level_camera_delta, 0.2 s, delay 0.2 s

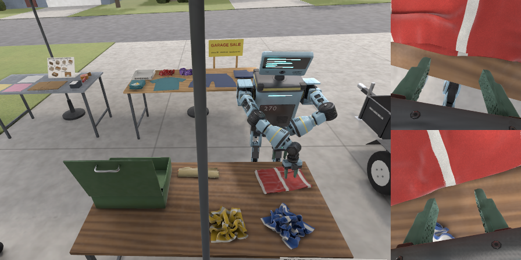R 573 1153 1124, 2 99 -14, 100 -1 7, 50. L 554 1153 1311, 1 100 -4, -100 1 -5, 66. Base. Camera 1265, -3 56 83, 100 5 0

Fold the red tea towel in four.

R499515499500500500510 L499515499500500500506
